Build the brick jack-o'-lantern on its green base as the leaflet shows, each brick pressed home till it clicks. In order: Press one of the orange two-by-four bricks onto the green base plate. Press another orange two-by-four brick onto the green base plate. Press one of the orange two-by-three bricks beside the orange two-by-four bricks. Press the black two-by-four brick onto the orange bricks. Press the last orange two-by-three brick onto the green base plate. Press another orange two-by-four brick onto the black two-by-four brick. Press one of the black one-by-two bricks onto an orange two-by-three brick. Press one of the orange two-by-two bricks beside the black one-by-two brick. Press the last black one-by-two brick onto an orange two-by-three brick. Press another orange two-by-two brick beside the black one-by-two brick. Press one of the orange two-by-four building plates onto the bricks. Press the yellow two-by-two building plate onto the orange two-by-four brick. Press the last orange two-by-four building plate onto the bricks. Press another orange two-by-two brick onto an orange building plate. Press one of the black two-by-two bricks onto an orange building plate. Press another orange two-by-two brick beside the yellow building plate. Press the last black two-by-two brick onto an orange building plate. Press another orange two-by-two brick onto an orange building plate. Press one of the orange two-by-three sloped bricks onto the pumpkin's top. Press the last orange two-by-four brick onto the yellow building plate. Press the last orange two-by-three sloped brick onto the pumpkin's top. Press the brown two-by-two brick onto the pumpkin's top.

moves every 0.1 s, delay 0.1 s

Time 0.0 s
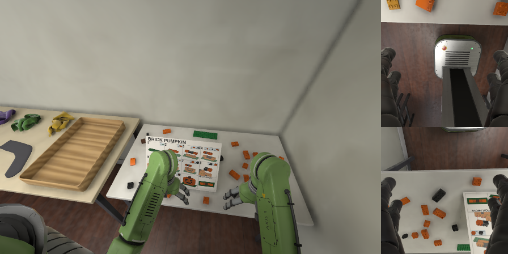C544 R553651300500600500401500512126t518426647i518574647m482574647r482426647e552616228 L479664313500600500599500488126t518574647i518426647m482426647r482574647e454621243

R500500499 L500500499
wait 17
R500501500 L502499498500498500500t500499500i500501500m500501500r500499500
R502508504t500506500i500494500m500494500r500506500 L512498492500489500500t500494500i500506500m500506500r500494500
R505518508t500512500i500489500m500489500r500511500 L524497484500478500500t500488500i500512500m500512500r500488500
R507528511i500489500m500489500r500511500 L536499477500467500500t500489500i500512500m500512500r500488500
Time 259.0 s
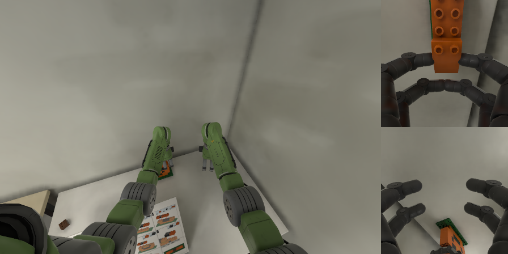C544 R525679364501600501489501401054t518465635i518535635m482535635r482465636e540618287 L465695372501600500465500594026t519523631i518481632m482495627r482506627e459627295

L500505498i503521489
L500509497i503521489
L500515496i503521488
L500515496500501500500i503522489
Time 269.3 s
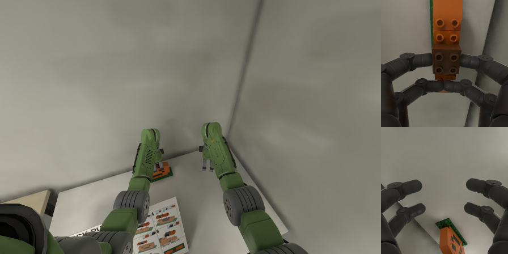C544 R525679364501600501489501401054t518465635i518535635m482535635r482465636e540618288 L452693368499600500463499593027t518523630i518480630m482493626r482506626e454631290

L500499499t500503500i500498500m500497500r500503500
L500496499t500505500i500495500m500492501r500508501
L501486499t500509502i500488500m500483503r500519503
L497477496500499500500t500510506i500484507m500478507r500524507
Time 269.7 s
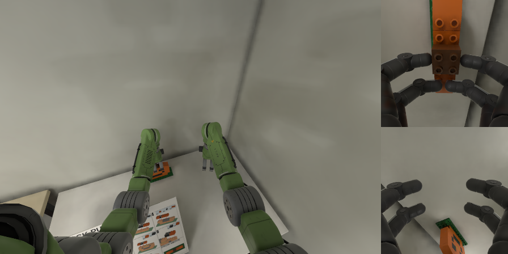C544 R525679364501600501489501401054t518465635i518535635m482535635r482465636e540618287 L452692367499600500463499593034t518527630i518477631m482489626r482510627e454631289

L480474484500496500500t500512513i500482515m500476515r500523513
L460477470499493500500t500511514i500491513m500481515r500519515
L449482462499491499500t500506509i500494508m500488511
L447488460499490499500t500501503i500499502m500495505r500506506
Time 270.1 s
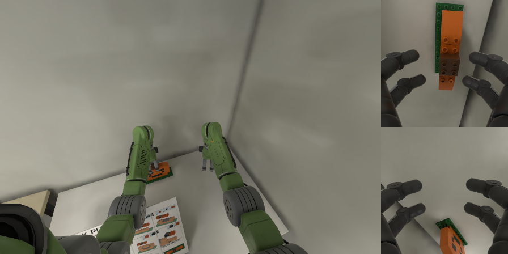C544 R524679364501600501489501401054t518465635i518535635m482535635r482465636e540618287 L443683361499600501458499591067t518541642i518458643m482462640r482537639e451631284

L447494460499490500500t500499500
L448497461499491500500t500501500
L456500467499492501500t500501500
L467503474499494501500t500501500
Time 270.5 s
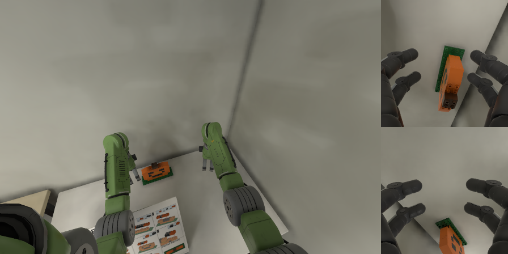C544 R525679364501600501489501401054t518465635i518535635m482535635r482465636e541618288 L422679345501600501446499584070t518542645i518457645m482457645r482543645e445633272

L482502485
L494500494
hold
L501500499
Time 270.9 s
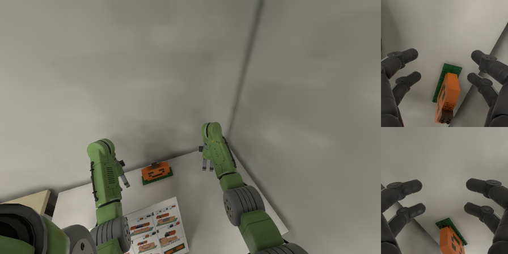C544 R525679364501600501489501401054t518465635i518535635m482535635r482465636e541618288 L413680338500600501441500581071t518543645i518457645m482457645r482543645e444634269

hold
L501499499500499500500
hold
hold
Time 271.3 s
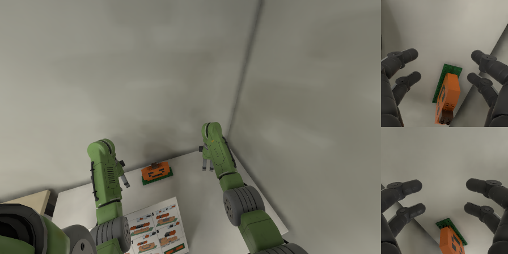C544 R525679364501600501489501401054t518465635i518535635m482535635r482465636e541618288 L413680338500600500441500581071t518543645i518457645m482457645r482543645e443634269

hold
hold
hold
hold
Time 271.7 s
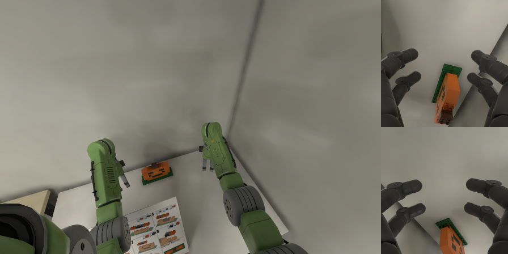C544 R525679364501600501489501401054t518465635i518535635m482535635r482465636e541618288 L413680338500600500441500581071t518543645i518457645m482457645r482543645e443634269

hold
hold
hold
hold
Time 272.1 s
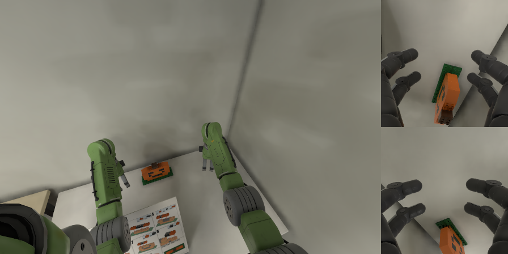C544 R525679364501600501489501401054t518465635i518535635m482535635r482465636e541618288 L413680338500600500441500581071t518543645i518457645m482457645r482543645e443634269

done
